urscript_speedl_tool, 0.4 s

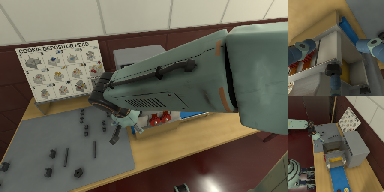R -51 431 286, 11 94 32, -68 -17 71, 70, tips 0 -42 147, 36 21 146, -40 22 147. Base. Camera 1437, 0 70 71, 100 0 0

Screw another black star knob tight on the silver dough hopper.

speedl(in_tool([-0.098, 0.042, 0.036, -0.08, 0.08, -0.24]), a=5)
rq_move(160)
set_thumb([0.000, 0.021, 0.001])
set_index([-0.016, -0.008, 0.000])
set_middle([0.020, -0.010, 0.001])
set_base([0.000, 0.000, 0.000])
